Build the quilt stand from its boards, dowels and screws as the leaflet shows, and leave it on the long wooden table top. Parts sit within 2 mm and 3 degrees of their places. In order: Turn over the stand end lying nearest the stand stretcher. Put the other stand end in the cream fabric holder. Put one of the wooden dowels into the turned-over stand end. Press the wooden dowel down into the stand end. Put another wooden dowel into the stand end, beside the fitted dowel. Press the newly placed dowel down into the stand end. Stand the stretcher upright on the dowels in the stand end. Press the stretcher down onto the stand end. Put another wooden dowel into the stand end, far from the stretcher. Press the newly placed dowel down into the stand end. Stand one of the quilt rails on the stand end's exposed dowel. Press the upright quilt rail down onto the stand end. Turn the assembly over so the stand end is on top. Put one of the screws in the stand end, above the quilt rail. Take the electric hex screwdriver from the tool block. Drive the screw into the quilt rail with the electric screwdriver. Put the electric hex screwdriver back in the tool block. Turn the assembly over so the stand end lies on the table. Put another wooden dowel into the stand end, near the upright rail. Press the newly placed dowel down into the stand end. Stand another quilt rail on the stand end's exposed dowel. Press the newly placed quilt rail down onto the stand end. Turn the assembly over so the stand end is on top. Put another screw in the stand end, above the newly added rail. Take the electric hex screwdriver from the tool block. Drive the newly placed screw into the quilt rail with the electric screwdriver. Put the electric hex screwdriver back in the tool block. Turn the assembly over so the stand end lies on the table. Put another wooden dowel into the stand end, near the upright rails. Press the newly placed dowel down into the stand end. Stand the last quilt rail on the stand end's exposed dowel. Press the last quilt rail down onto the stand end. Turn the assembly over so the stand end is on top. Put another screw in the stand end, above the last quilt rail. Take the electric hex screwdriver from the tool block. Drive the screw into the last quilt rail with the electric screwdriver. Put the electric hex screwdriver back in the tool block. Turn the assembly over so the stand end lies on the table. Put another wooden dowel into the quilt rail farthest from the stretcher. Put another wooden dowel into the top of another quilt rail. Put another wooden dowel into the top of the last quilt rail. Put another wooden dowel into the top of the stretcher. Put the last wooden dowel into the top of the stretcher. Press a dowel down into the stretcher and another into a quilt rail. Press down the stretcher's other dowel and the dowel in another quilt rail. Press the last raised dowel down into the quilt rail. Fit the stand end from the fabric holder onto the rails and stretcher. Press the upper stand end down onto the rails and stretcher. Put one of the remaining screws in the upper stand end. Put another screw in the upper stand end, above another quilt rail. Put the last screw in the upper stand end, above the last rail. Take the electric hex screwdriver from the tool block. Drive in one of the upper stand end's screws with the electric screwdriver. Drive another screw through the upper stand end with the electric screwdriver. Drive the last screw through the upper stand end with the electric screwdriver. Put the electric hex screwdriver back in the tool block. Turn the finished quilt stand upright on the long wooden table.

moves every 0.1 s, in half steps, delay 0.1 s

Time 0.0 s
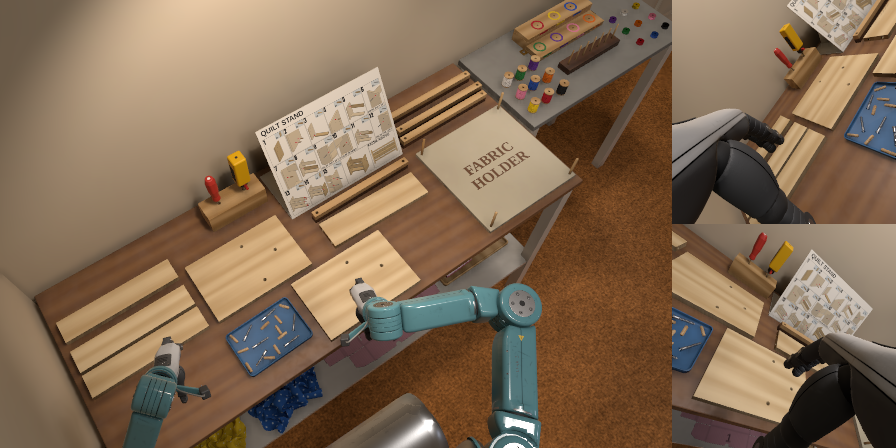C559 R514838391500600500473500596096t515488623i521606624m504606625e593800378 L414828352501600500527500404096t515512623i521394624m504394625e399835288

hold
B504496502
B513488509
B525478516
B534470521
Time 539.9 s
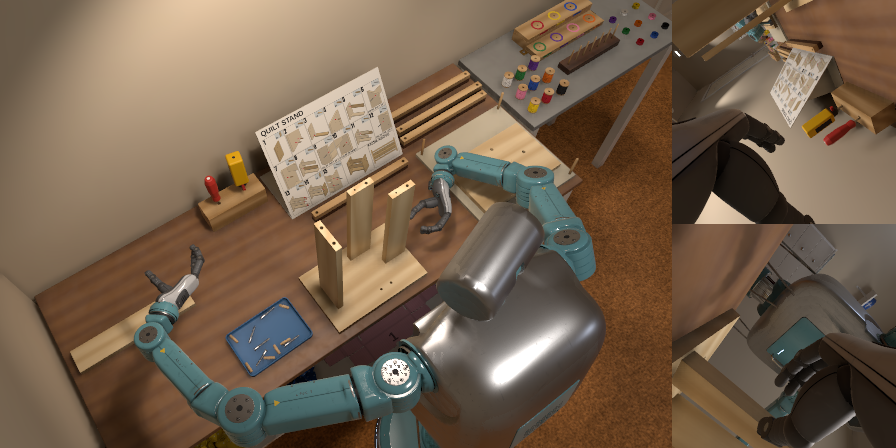C559 R554863469419500441559500419037t515520624i521573625m504573625e627832477 L405828421457519588410500456096t515512623i521395625m504394625e456803325

L587546538492540505500
L592546532494542505500
L594546526494544505500
L594544522494544505500
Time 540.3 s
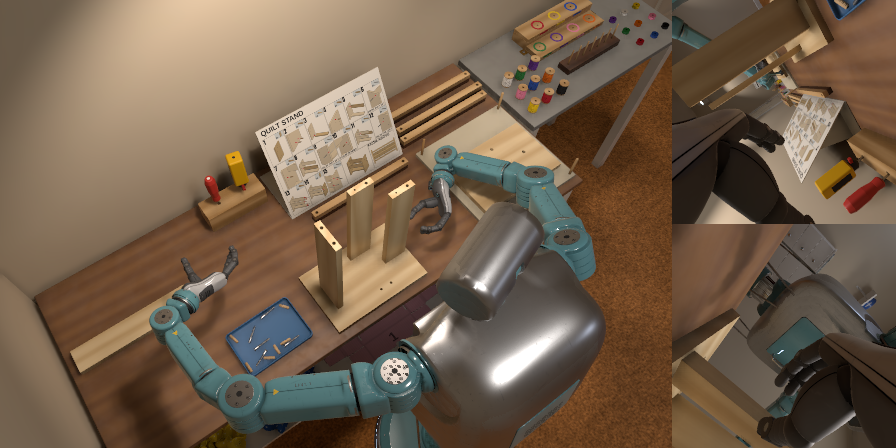C559 R554863469419500441559500419037t515520624i521573625m504573625e627832477 L424838429484522596401494485096t515512623i521395625m504394625e455806332

L595544514494546503500e499506538
L598542508494548501500
L596538500494548501500
L599538492494550499500
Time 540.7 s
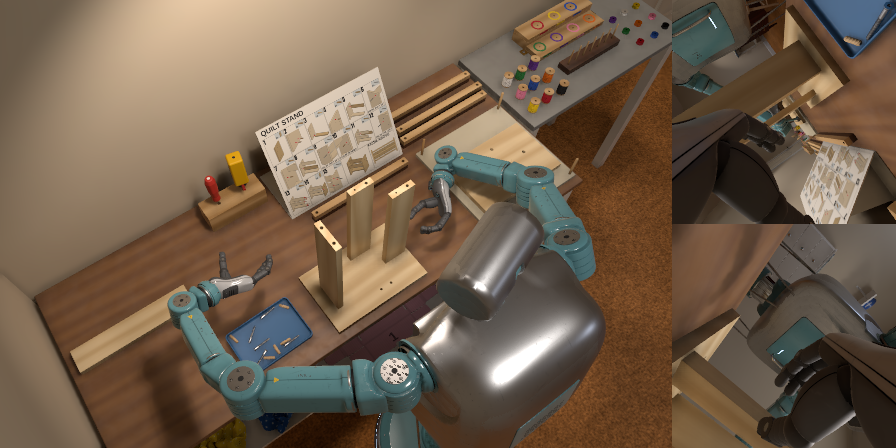C559 R554863469419500441559499419037t515520624i521573625m504573625e627832477 L449848432520527594403491523096t515512623i521395625m504394625e455808339

L598536484494552497500
L596534478496554498500
L591530470496556496500
L585526463495554494500
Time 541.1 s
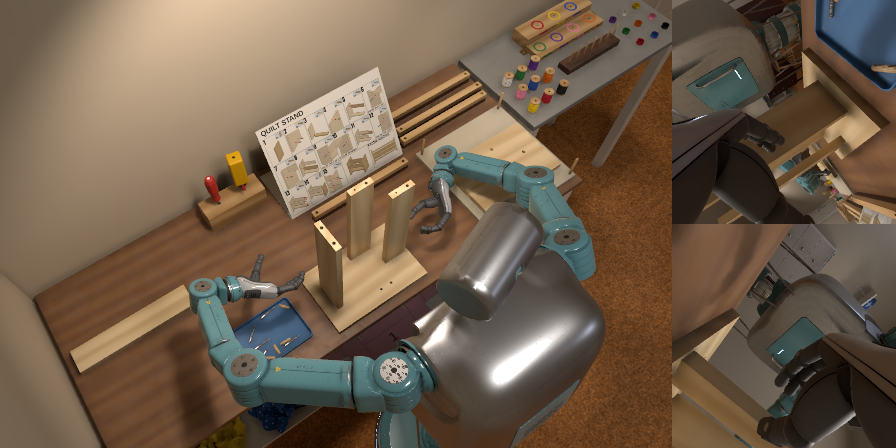C559 R554863469419500441559500419037t515520624i521573625m504573625e627832477 L468855428550529582416493554096t515512623i521395625m504394625e456811347

L571520464495548492500
L555514469497538492500e505500531
L536510475496528496500
L521504484498518498500
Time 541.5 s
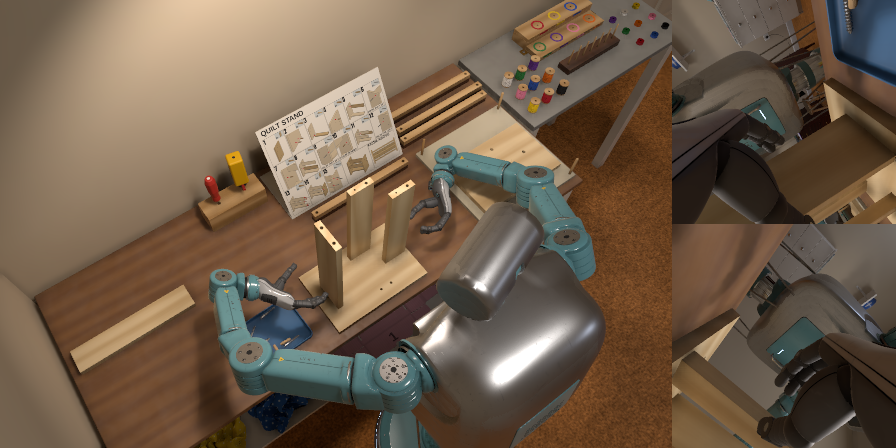C559 R554863469419500441559500419037t515520624i521573625m504573625e627832477 L483859420574528561437499577096t515512623i521395625m504394625e457812353

L511502493
hold
hold
hold
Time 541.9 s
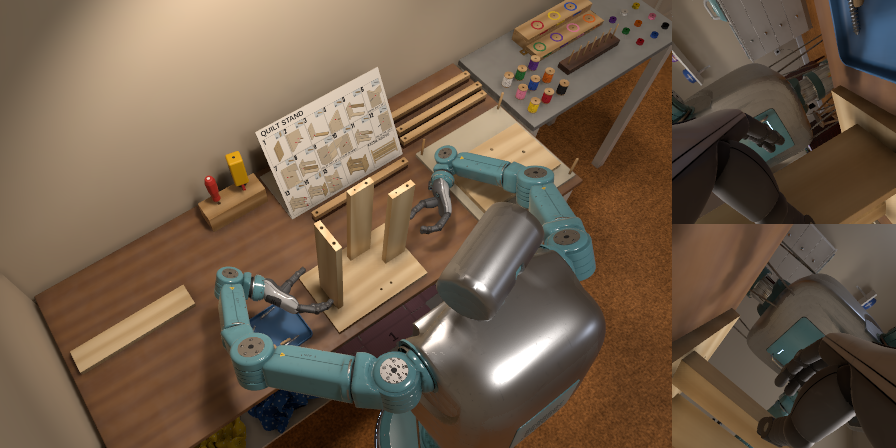C559 R554863469419500441559500419037t515520624i521573625m504573625e627832477 L485859418578528557441500581096t515512623i521395625m504394625e457812353

hold
Le497488508
Le497476514
Le498470518
Le500472518
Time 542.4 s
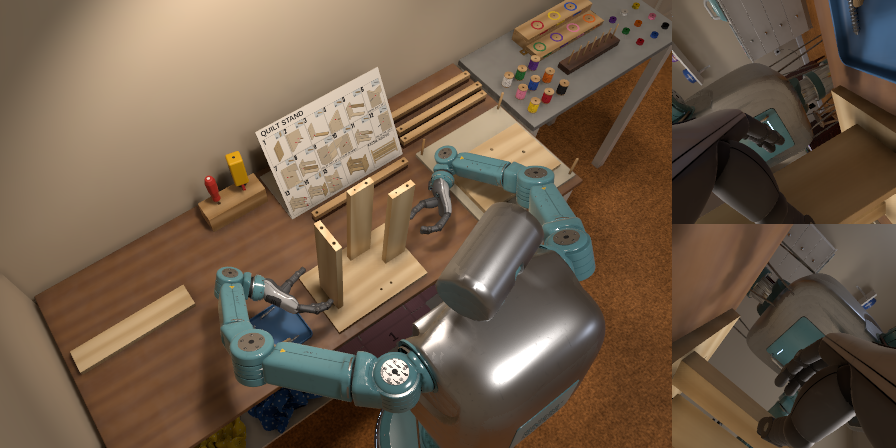C559 R554862469419500441559499419037t515520624i521573625m504573625e628832477 L485859418578527557441500581096t515512623i521395625m504394625e457808356

Le500474520
Le502472522
Le504470524
hold
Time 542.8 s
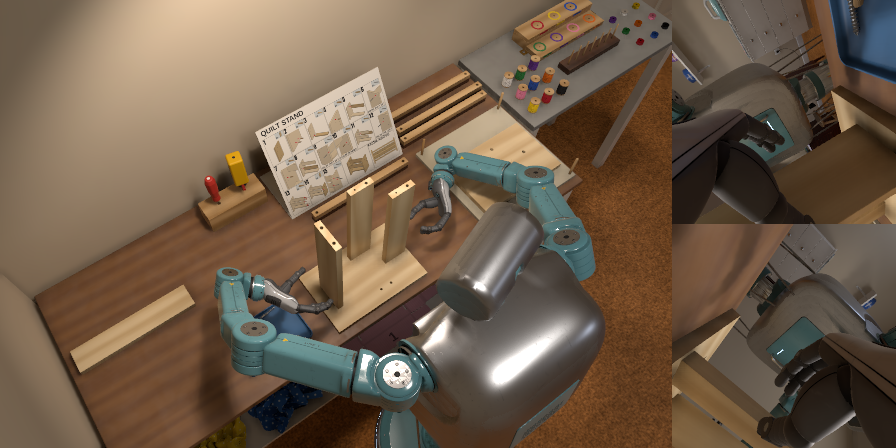C559 R554862469419500441559500419037t515520624i521573625m504573625e627832477 L485859418578527557441500581096t515512623i521395625m504394625e457802360

hold
hold
hold
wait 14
R481500486 L513504509
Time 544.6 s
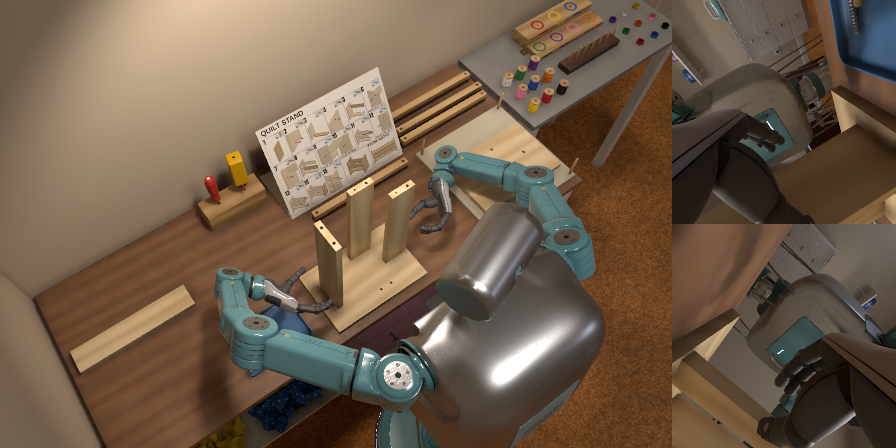C559 R554863469419500441559500419037t515520624i521573625m504573625e627832477 L485859418578528557441500581096t515512623i521395625m504394625e458802360

R462500475500502502500 L525508518
R449502466 L534510525500502500500e503520510
R447502463 L534510527e503526508
R457500468 L528510522e503522508
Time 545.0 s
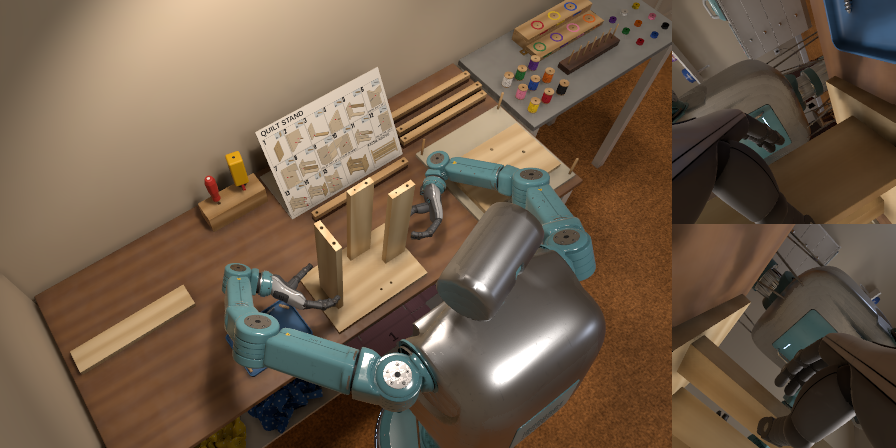C559 R544863461419500441559500419037t515520624i521573625m504573625e623834476 L492861423578528556442500581096t515512623i521395625m504394625e458805362

R470498477 L521506516e503512508
R485500489
L504500502
hold
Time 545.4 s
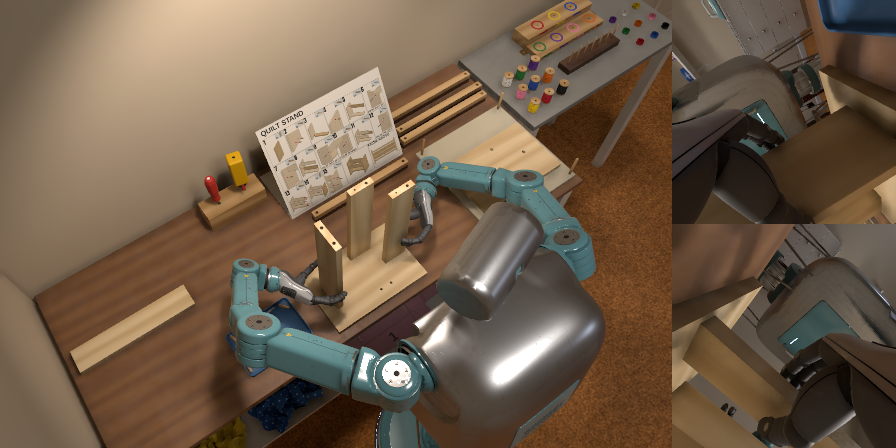C559 R541863459419500442558500419037t515520624i521573625m504573625e621834475 L494862425578528556442500581096t515512623i521395625m504394625e459806363

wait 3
Rt500503500i500497500m500497500 Lt500491502i500504501m500504501
Rt500505500i500496500m500495500 Lt500490502i500509501m500510501
Rt500505500i500496500m500495500 Lt500491501i500511500m500512500
Rt500504500i500496500m500495500 Lt500497500i500496499m500511500
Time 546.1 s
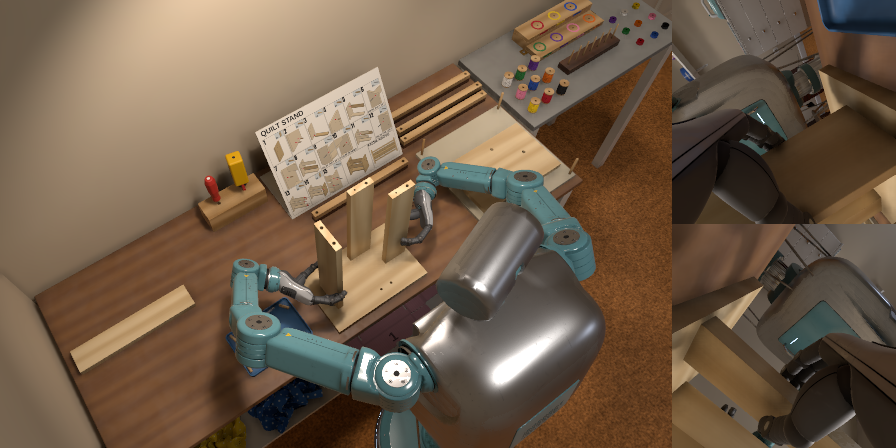C559 R541863459419500442558500419031t515524624i521570625m504570625e621834475 L494862425578528556442500581089t515505624i521401626m504400626e459806363

Rt500504500i500496500m500495500 Lt500481502i500506502m500501500
Ri500496500m500495500 Lt501462500i499520503m500507500
Rt500504500i500496500m500495500 Lt502450496i499531503m500513500
Rt500504500i500495500m500495500 Lt502453495m500515500
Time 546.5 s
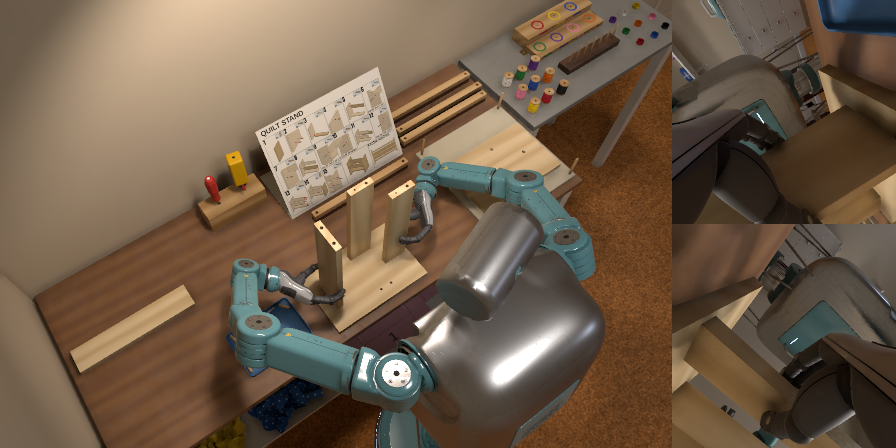C559 R541863459419500442558500419021t515528624i521565625m504564626e621834475 L494862425578528556441500581085t515501625i521401626m504402625e459806363

Rt500504500i500495500m500500499 Lt503452493i499531501m500517499
Rt500504500i500495500m500501499
Rt500504500i500501500
Rt500501500i500498499m500499500
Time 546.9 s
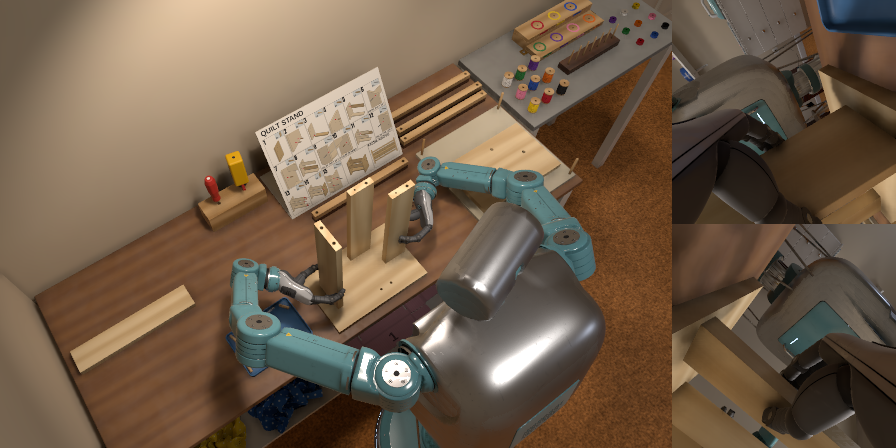C559 R541863459419500442558500419016t515532625i521563626m504564625e621834475 L494862425578528556442500581084t515501625i521403626m504403625e459806363

Rt501517494i499486495m500493498
Rt504531485i499475490m501488495
Rt505539478i498470486m501485494
hold
Rt504539478m500486494 L500500498498500498500
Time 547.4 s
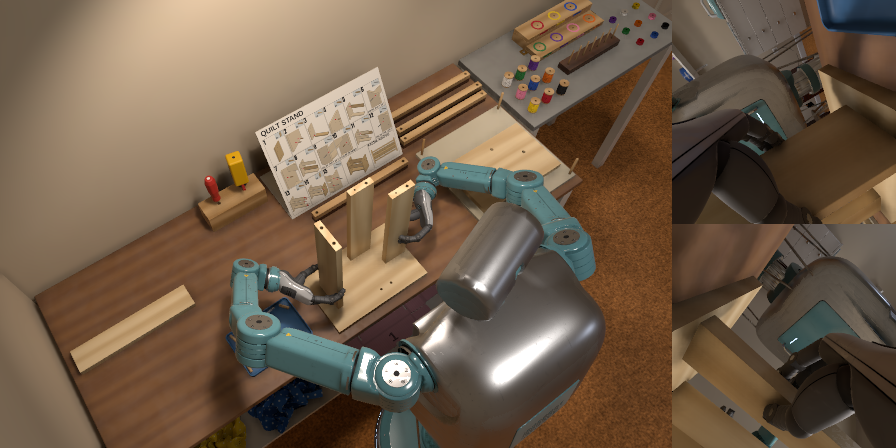C559 R541862459419499442558500419011t516534624i525561625m505561625e621834475 L494862425578528556441500581084t516501625i521403626m504403625e459806363

hold
Ri496471485
hold
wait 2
R500482500 L500482500
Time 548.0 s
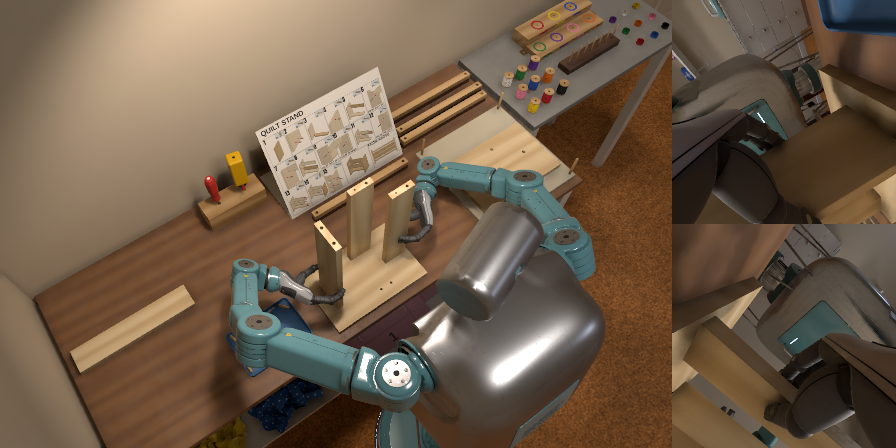C559 R541863459419500441559500419011t516535624i523561625m504562625e621834475 L494862425578527556441500581084t515501625i521403626m504403625e459806363

R500464500e517478513 L500464500500500500500
R500442502504500504500e521470516 L500444500504500502500
R502436502509500509500e523468516 L500434500509500507500t497452493
R499442506517500515500 L498442504519500512500
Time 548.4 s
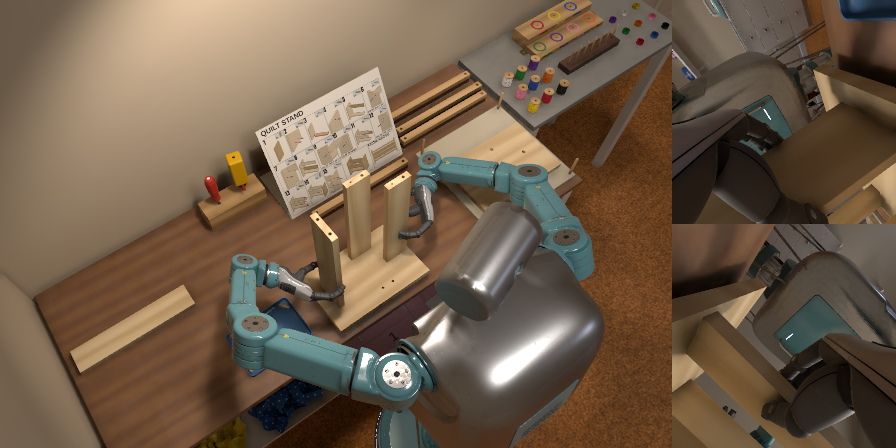C559 R541854459419500441559504419011t519534624i523561625m505560624e625829478 L494853425578528557442497581083t521501625i521402626m504403625e457801360

R497458510525500518500 L495458508527500518500t494452493m501516500
R495466512530500523500 L495470510530500523500
R495472514532500525500 L495472512532500523500t493452493
R495476514532500525500 L495476512534500523500
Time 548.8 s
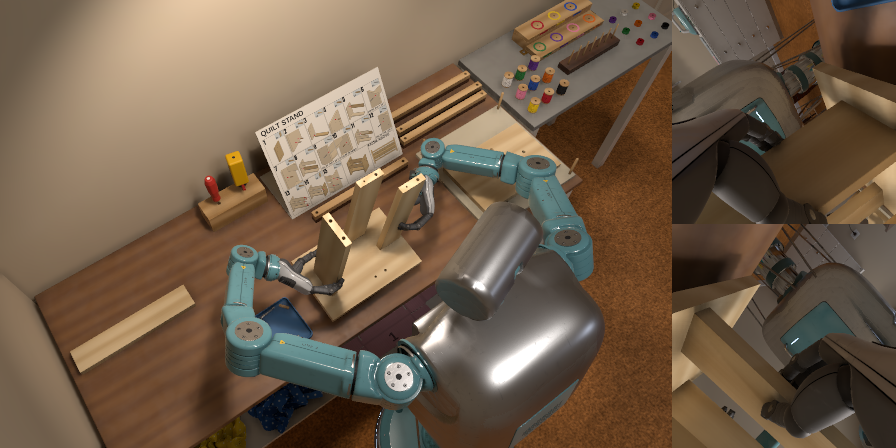C559 R540846462419500441556532423011t519535624i523561625m505560625e627824480 L492845428573526563444470577084t520500625i521401626m504402626e456795354

R493480515532502523500 L493480513534500523500t493453493i500531501
R492482517530502523500 L493484515532500523500
R492482519530500523500 L493484515532500523500e498482482
R490484519530500523500t501538479i497470485 L493484515532500525500t493453493e498484480
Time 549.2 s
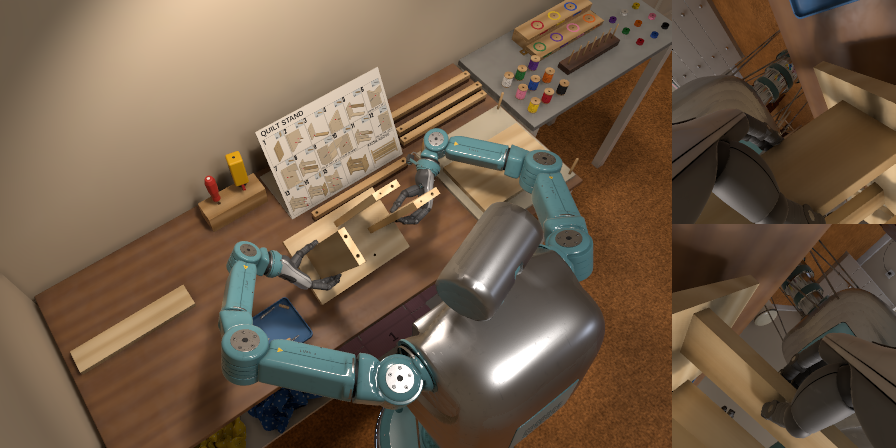C559 R538844466419500441549554432011t519535624i523561625m505561625e629821481 L491843431570523568450448569084t519500625i522401626m505402626e455791349

R490484517530502523500 L491486515534500525500e498488478
R492484517532502523500 L491486515534502525500e500488480
R493484515532500523500 L493488513534502525500
R492484517530500523500 L495486514532500525500
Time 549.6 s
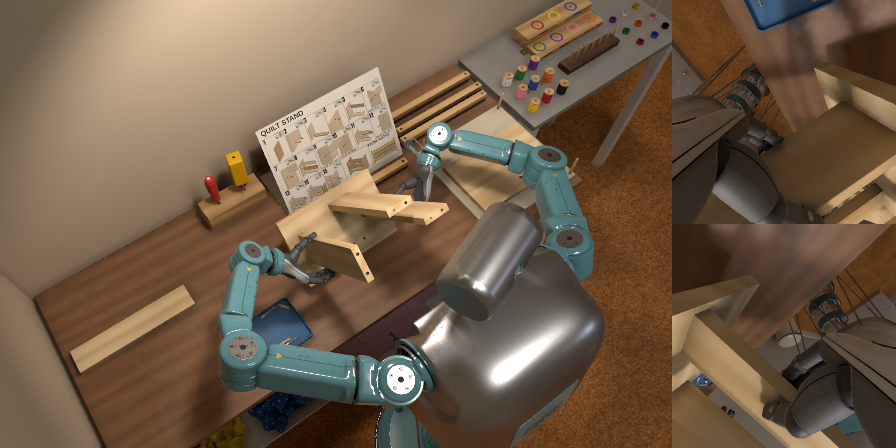C559 R536841469419500441538576447011t518535624i521561625m504561625e632817482 L489840435566518573461425554084t518500625i522401626m505402626e455789345

R493488515530502523500 L493490513532500525500t493453493m501518499
R493484515530502523500t501538479 L495486514534500525500
R495484512530500523500 L497486510534502525500
R497484510530500523500 L497486510532502525500
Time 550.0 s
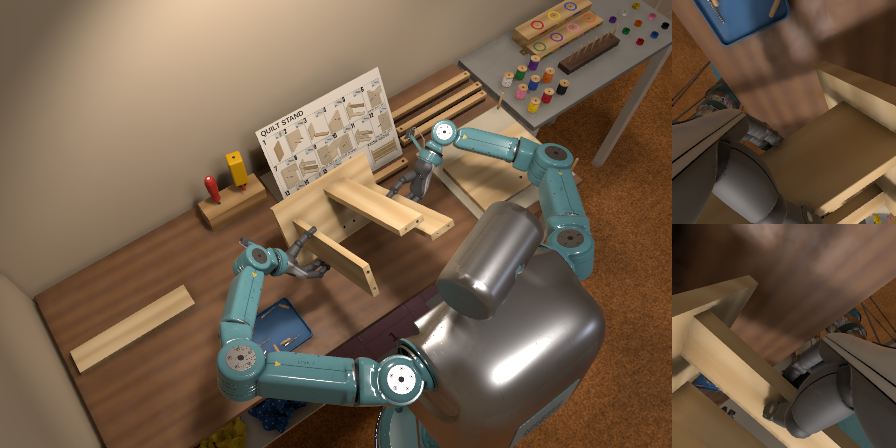C559 R535839473419500441525591466011t517535623i521561625m504562625e635816482 L488838438564512576474410535084t516500625i522401626m505401626e455789340

R497484510530500525500 L497488510532500525500
R499484508530502525500 L499488508532500525500
R500484504530502523500 L502488504532502525500
R502484502532500523500 L502488502534502525500
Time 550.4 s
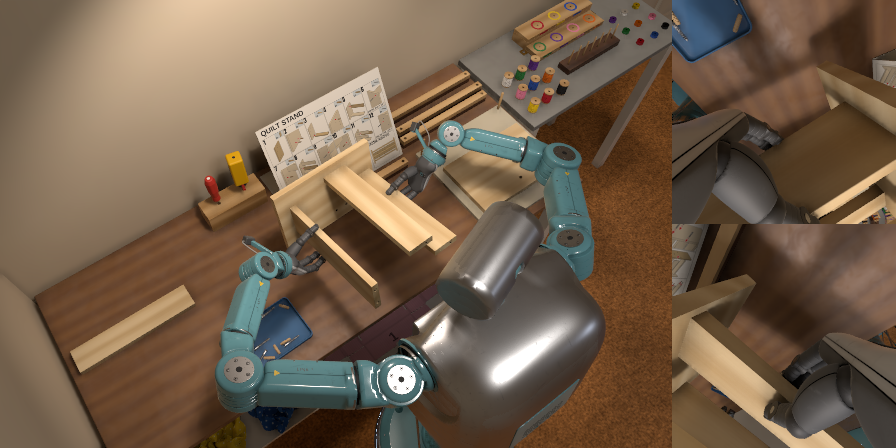C559 R534836475419500442509599487011t516535623i520561625m504562625e640815481 L487836440562505578490402514084t514499625i522401626m505401626e455790335

R502484502532500523500 L504490502534500525500t498454493e502498478
R502484500530500523500 L504488500532500525500e502498478
R504484496530500525500 L506486499532500527500t500455494
R506486495530500525500t503537480m501484493e533496495 L506488497532500527500
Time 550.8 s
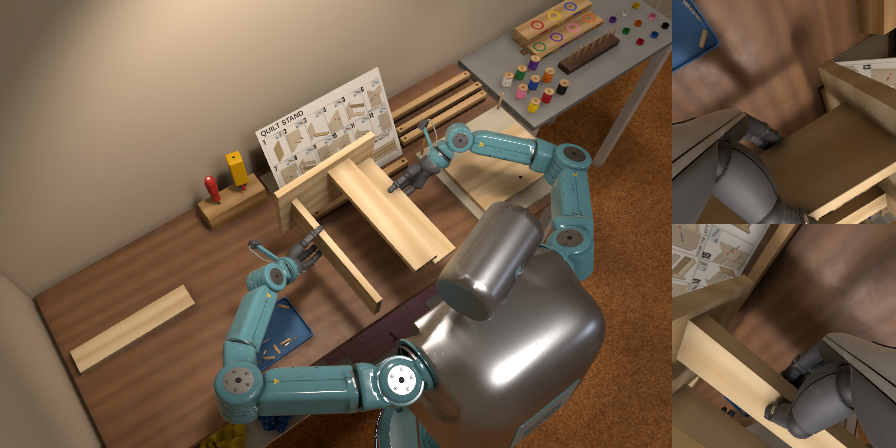C559 R535834475419500441493599510011t515536623i520561625m504562625e646816480 L488834440562497578506401491084t512499625i522401626m505400625e455791330

R508482495530500523500 L508488495532500525500t502455494m500520499
R509484491530500523500 L511490493532500525500
R511484489530500525500 L511488491532500525500
R511484487532500525500 L511488491532500525500
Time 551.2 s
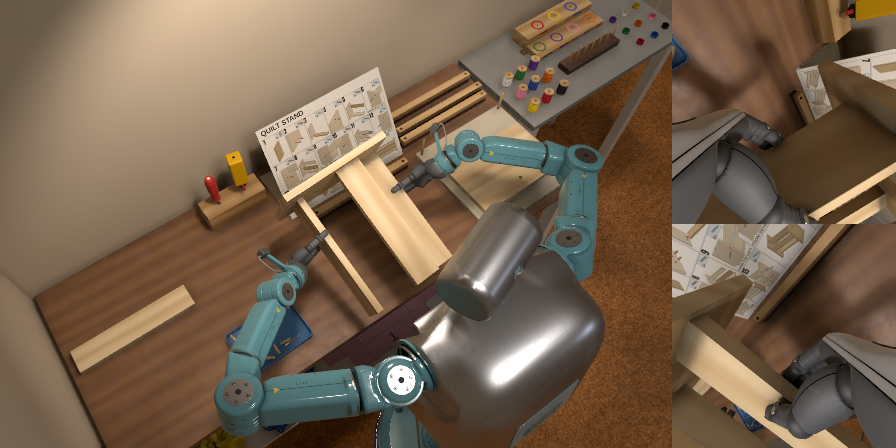C559 R537831473419500442475590535011t515535623i520561625m505562625e653814478 L490831438564488576524409465084t512499625i522401626m505401625e456793325

R511484487532500523500 L511488491532500525500t504454494
R513484485530500523500 L513488489532500525500
R513486483530500525500 L513488487530500525500e502476502
R514486481530500525500 L513486487530500525500
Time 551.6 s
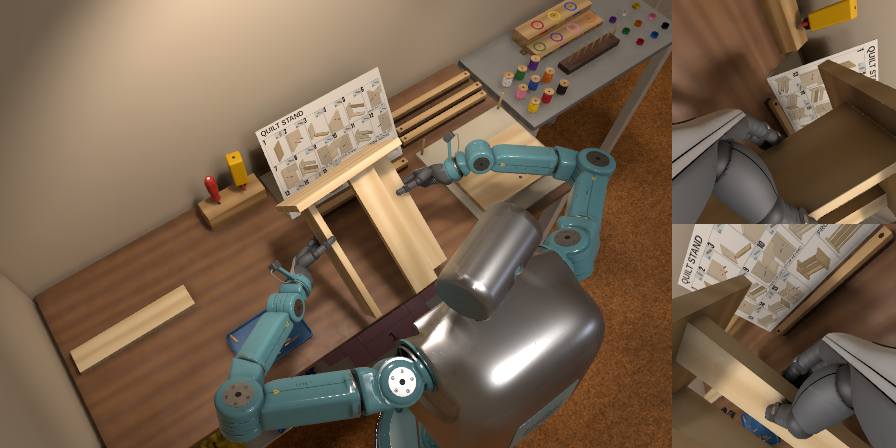C559 R540829471419500442461575554011t514535623i520561625m505562625e660814475 L493829436566482573538425446084t512499625i522401626m505400625e456791323

R514486479532500523500 L511488487532498523500t506454494i498531501m499520499e501518490
R514486479532500523500 L513488485532500523500e501530484
R514486481530498523500 L513488485532500525500e503538484
R516486481530498523500 L515486487532500525500t508454494e503536488
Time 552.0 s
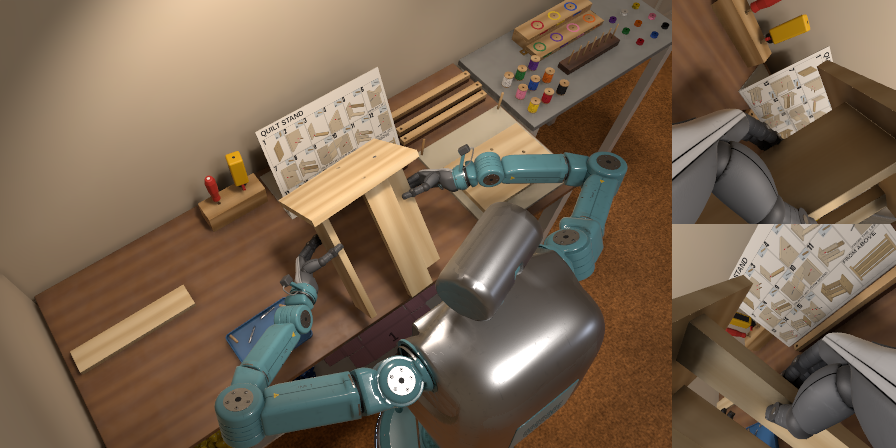C559 R542827468419501442452556567011t514535623i520561625m505562625e666814472 L495827433569477568548444433084t512499625i520401626m504401625e456797320

R516486481532500525500 L515488487530500523500e503530492
R514486481532500525500 L513488487530498523500
R514488481532500523500 L513490487532498521500
R513492485530500523500 L513494489532500521500
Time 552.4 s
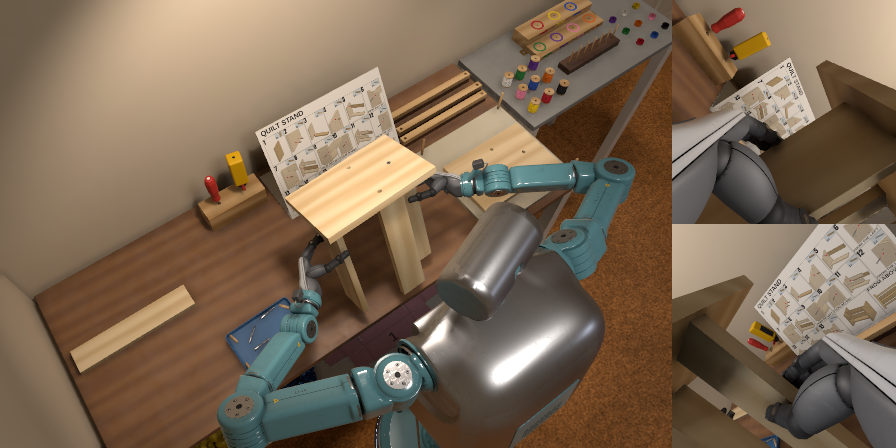C559 R546824464418501442445528579011t514535623i520561625m505562625e670816468 L499825430574473562556473422084t512500625i520401626m503401625e457802320

R511498487530498523500 L511498493530500523500
R509504489530498523500 L508504495528500522500
R507512489526500520500t506537480m500484492 L508512495527500518500t509454494
R505526492519500514500 L506526497517500511500
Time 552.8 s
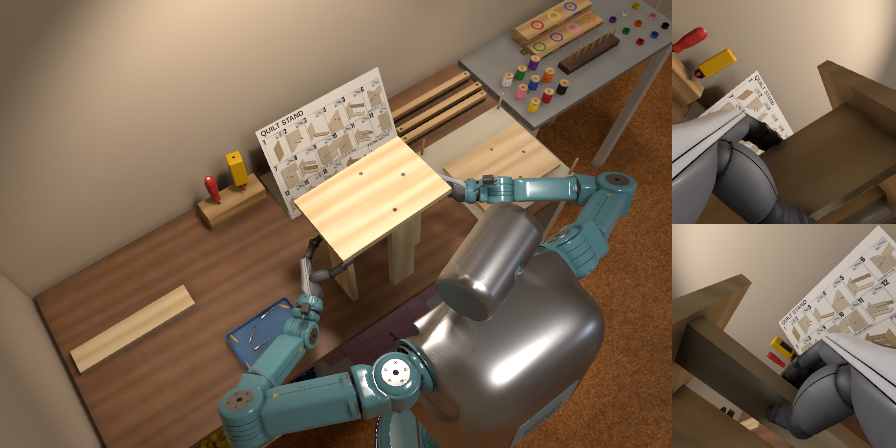C559 R548825462419501442442505581011t513535623i520561625m505562625e672826463 L500826428578473557558496419084t511500624i521402626m504401625e456806324

R502538496509500507500 L504536498t511454494
R500536498 L502534500500498500500
R500526498 L502524500
L502512500
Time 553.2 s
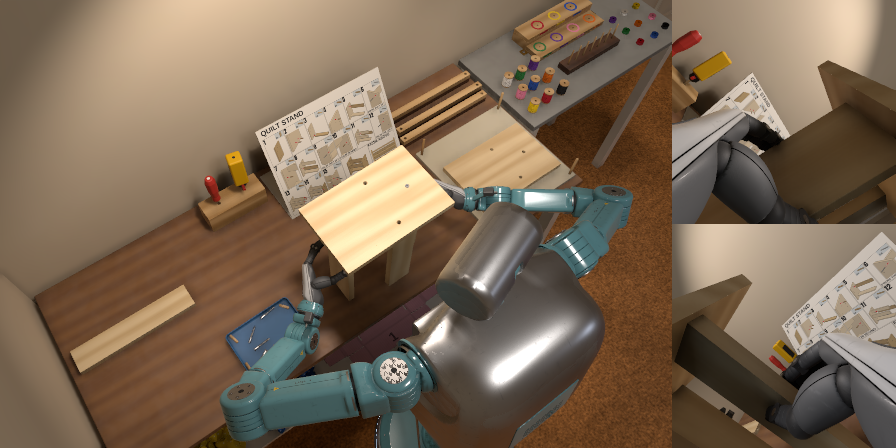C559 R548833462418501442442500582011t514535623i520561625m505562625e672831460 L500833428578472556559500419084t513500624i521402626m504401625e456809328

R500502498 L502502500t510453494m499518500
hold
hold
hold
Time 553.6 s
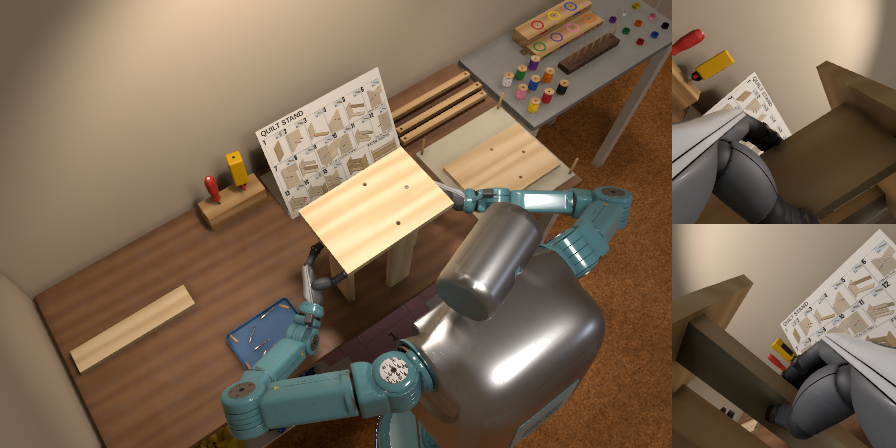C559 R548833462418501442442501582011t514535623i520561625m505562625e672831460 L500834428578472556559500419084t513500625i520402626m503401626e456810328

hold
R500506496498500504500 L502498500496500502500
R500514496496500506500t507538480 L502500500494500503500
R500518498496500504500 L502502500494500503500t511453494
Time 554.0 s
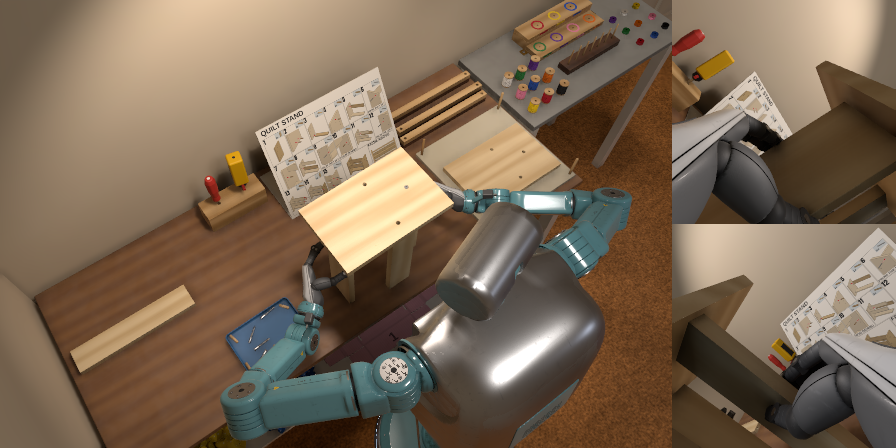C559 R548835462418498442442501582011t514535624i520561625m505562625e672833459 L500834428578475557559500419084t514500625i520402626m503401626e456809327

R500514498496498504500 L502502500494500501500
R500508498 L502500500
R500502498 L502500500
hold
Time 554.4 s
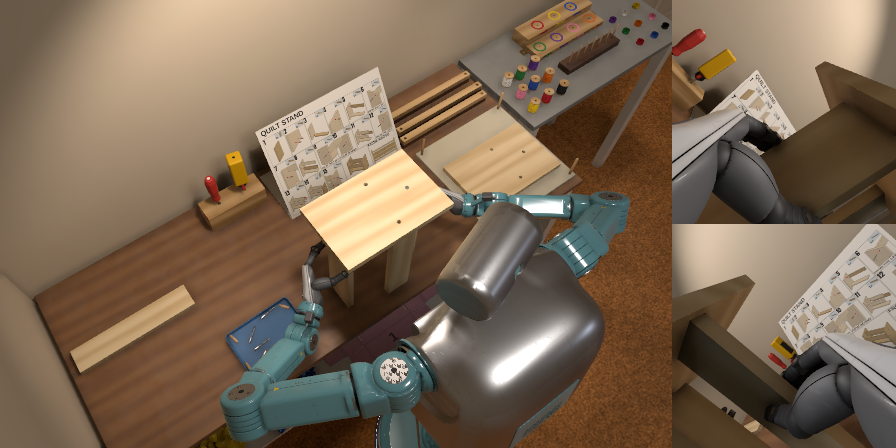C559 R548837462419495442442502581011t515535624i520561625m505561625e672834459 L500835428579477557559499419084t516500625i520402626m503402626e456809327

hold
Lt507453494
hold
hold
R500498500500500500500 L500496500500500500500
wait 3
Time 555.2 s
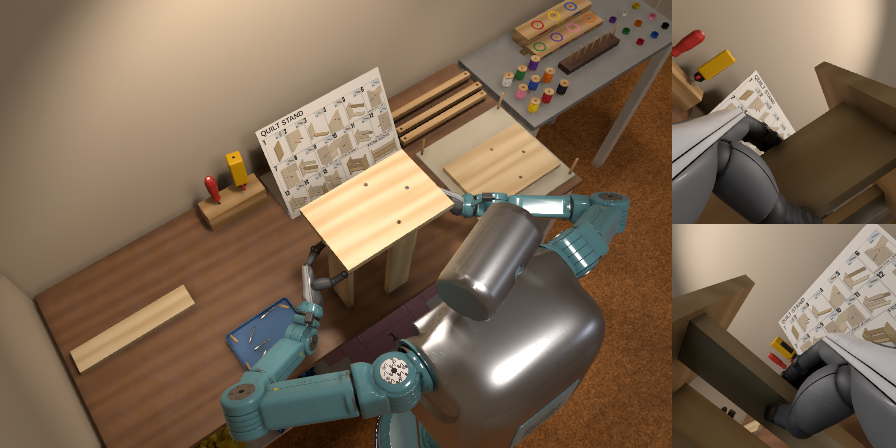C559 R548837462419495442442502581011t515534624i520560625m505561625e672834459 L500835428579477557559500419084t516500625i520402626m503402626e456809327

R502500498t504525490i500482493m500491496 L502500500t504471499i500518502m500511500
Rt501504499i500497499m500498499 Lt501495501i500503501m500502501
Rt500499500i500501500m500501500 Lt500501500i500499500m500499500
Rt500499500i499502500m500502500 Lt501501500i500498500m500498500
Rt500499499i500502500m500502500 Lt501500501i500498500m500498500
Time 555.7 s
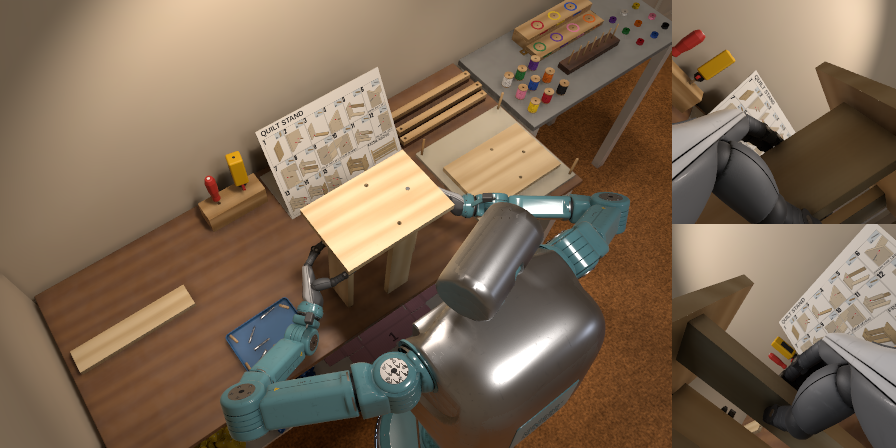C559 R548837462419495442442502581015t515531624i520562625m505562625e672834458 L500835428579476557558500419089t515504624i520400626m503401626e456809327

Rt500499499i500503500m500503500 Lt501500501i500498500m500497500
Rt500493500i500507500m500507500 Lt501507499i500497499m500495500
Rt501487500i500510500m500511500 Lt500508498i501497499m501495500
R500500502t500490501i501508500m499508501 Lt500508498i501496499
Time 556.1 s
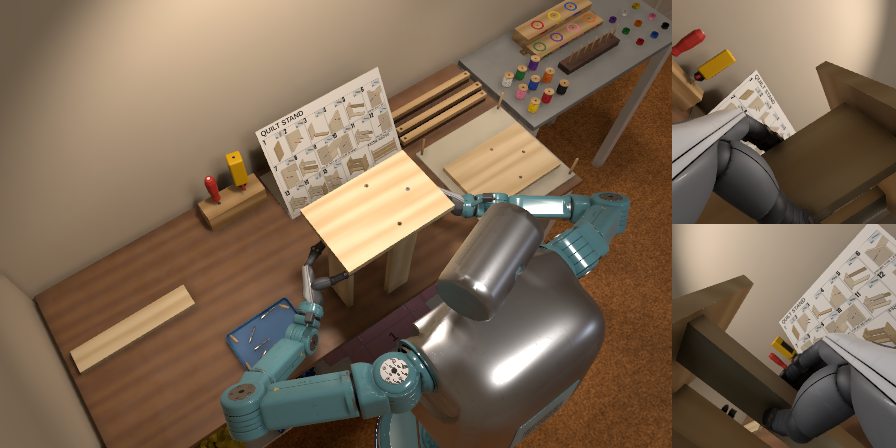C559 R548837462419495442442502581025t515527624i520567625m505568625e672834459 L501835428579476557558499419096t516509624i520398625m503396626e456809327

Rt500495500m499503500 Lt499503499i501497499m501498499
Rm499500500 Lt499500500
hold
hold
hold
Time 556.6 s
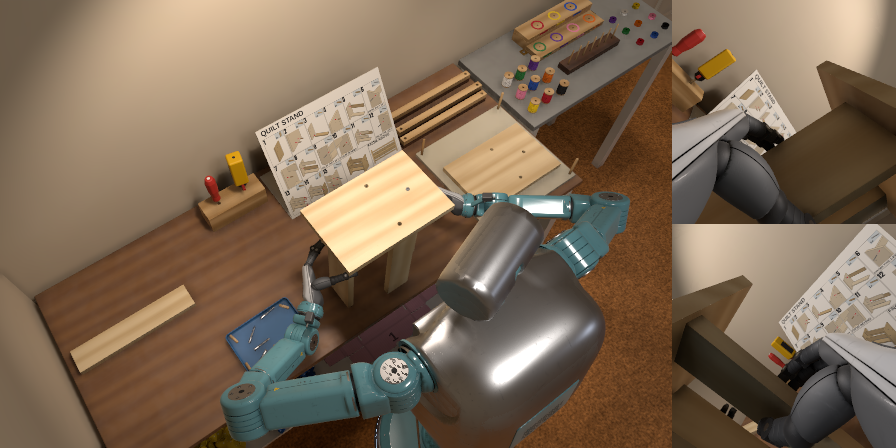C559 R548837462419495442442502581038t515520624i521573625m504573625e672834459 L501835428579477557558499419096t515513623i521395624m504394625e456809327

R515502511 L485506489498500500500
R534504523 L470510477496500500500
R549504534e531438511 L453508464
R555502539e529430511 L441502457
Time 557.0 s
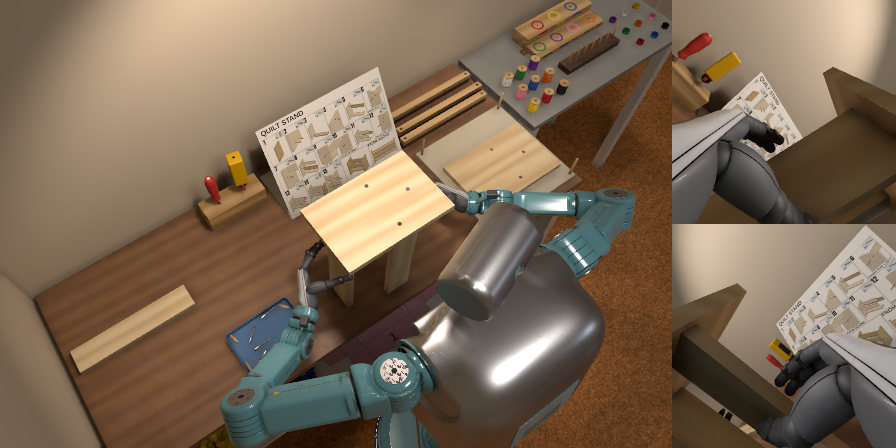C559 R554838466419496442441502581038t515520624i521573625m504573625e676827460 L495837424579477557559498419096t515513623i521394624m504394625e457808322

R545500534 L434484454e515484437
R530502521 L434466452
R513500509 L439464457
L451468466
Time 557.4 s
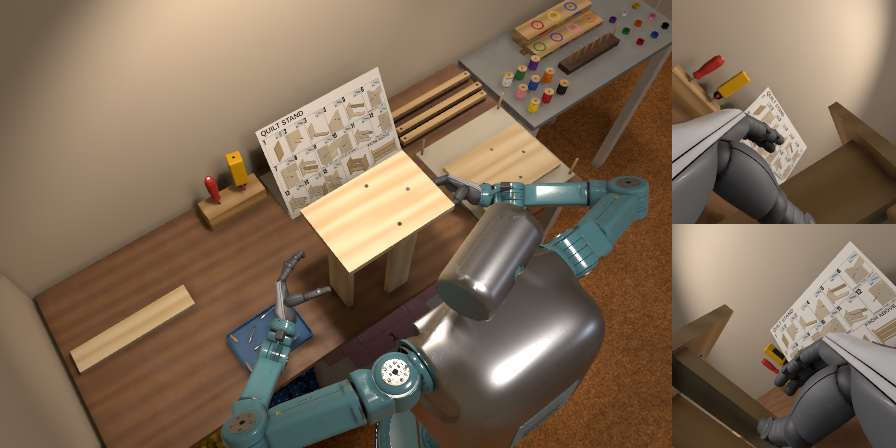C559 R561838471419495442442502581038t515520624i521573625m504573625e679819460 L481832414579478558559498419096t515513623i521394624m504394625e460804309

R500500500 L466478477
L477484484
hold
hold
